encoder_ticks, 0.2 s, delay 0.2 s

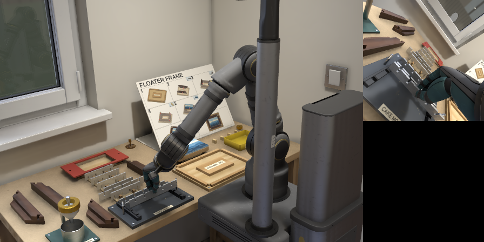R joints -87 6 -19 133 -59 43 112, 280 275 65, 5 -6 -100, 100 2 5, 0, tips 13 33 104, 17 46 105, 3 45 105. Torso joints 523. Base. Camera -700 928 749, 73 -58 -36, -63 -77 -4
1055,2119,1832,3566,1382,2538,3322,0,13,33,104,17,46,105,3,45,105,523,0,0,2048

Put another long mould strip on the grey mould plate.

1050,2139,1836,3568,1355,2533,3333,0,14,39,102,18,43,104,3,43,104,523,0,0,2048
